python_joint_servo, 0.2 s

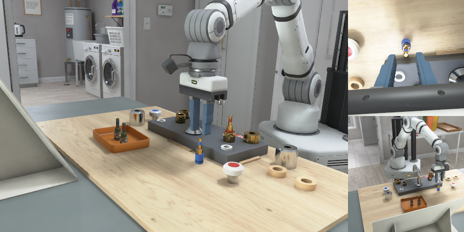R joints -37 34 81 0 66 12, 545 360 900, -1 0 -100, 41 -91 0, 30. Torso joints 359. Camera 765 1055 1117, -21 -94 -26, -98 21 3
arm.servo_j([-0.637, 0.586, 1.409, 0.002, 1.153, 0.216])
arm.gripper.move(0.030)
torso.move(0.359)

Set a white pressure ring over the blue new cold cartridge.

arm.servo_j([-0.636, 0.602, 1.437, 0.003, 1.109, 0.215])
